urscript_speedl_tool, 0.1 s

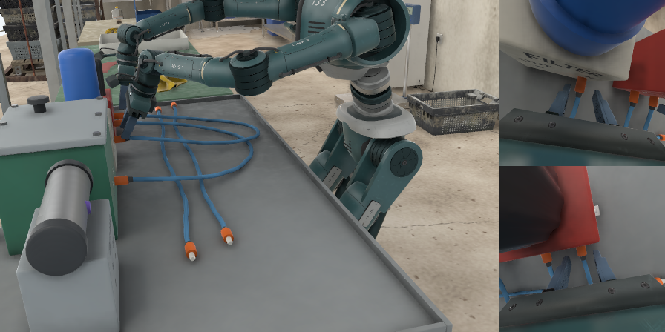R -407 432 1591, -20 97 -10, -24 5 97, 42. L -350 442 1363, -48 87 11, -23 -24 94, 42. Base. Camera 518, -1 38 92, 100 4 0

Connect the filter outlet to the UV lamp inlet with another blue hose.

speedl(in_tool([-0.093, 0.117, -0.160, -0.09, 0.01, 0.24]), a=5) # right
rq_move(158) # right
speedl(in_tool([-0.048, -0.052, -0.177, 0.10, 0.00, -0.16]), a=5) # left
rq_move(157) # left
set_base([0.000, 0.000, 0.00])
